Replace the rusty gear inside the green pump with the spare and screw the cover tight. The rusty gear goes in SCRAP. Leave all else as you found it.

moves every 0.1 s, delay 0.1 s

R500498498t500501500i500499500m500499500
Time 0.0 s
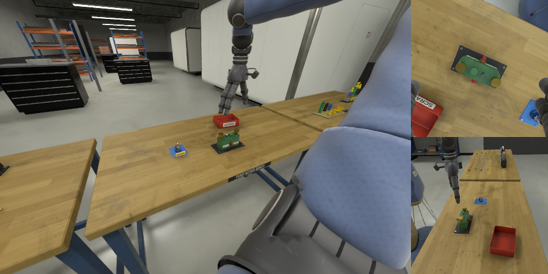C531 R535557417500600499432499427152t500408677i515590678m485590678e611457336

R502502500500506500500t500509500i500491500m500491500
R505508504500514500500t500512500i500488500m500488500
R510516510501520500500t500511499i500489499m500489499
R514524514501521500500t500508499i500490499m500490499e503508509
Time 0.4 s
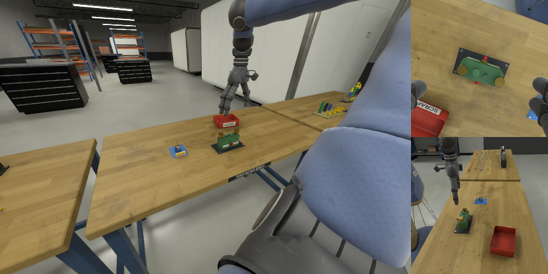C531 R537561419500600499420500440136t500420677i515578678m485578678e613460339

R515528514500521500500t500506500i500489500m500489500e500505508
R513528512501522500500t500506500i500488500m500488500e505513512
R510524509501522500500t500506500i500488500m500488500
R506518504501521500500t500507500i500488500m500488500
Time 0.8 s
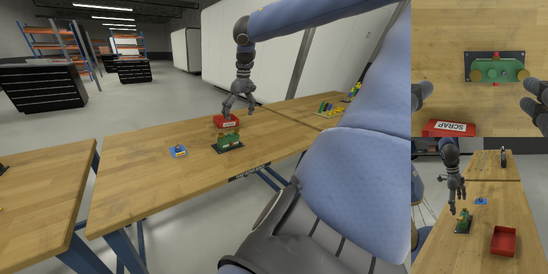C531 R543573425500600499405499469114t500428677i515564678m485564678e615464343

R502509500501515500500t500508500i500488500m500488500
R500502499501507500500t500509500i500488500m500488500
Rt500509500i500488500m500488500
Rt500509500i500495500m500495500
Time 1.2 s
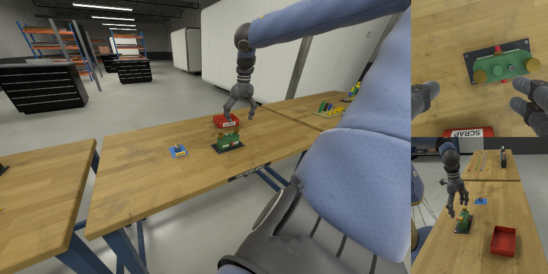C531 R543576425500600500401500483089t500438677i515550678m485550678e617467344

Rt500509500i500495500m500495500
Rt500510500i500496500m500496500
R500498498t500510500
R500497497t500503500i500496500m500496500
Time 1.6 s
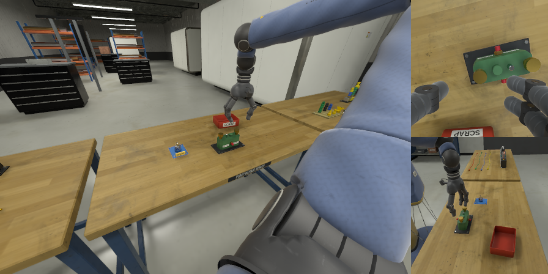C531 R543576425500600500401500483072t500450677i515545678m485545678e617467344

Rt500513498i500488498m500488498
Rt500504500i500497500m500497500
Rt500515498i500492499m500492499
Rt500497501i500506501m500506501
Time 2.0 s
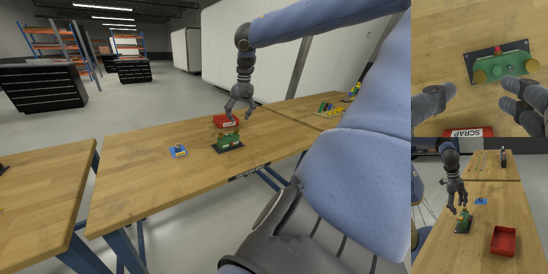C531 R543576425500600500401500483056t500459676i515538677m485538677e617467344

hold
R500498498
hold
R500499498500503500500t500505500i500495500m500495500
